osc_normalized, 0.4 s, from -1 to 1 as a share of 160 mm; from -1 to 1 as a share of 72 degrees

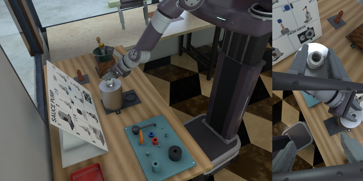R 419 -159 377, 9 36 -93, 93 -37 -5, 94. L 588 -148 182, 46 -63 -63, -80 -59 0, 40. Base. Camera 809 615 743, -32 -69 -65, -87 48 -8

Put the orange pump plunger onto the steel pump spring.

[0.000, 0.000, 0.000, 0.000, 0.000, 0.000, -1.00, -0.059, 0.414, 0.035, 0.003, -0.001, 0.066, 0.15, 0.000, 0.000, 0.000]
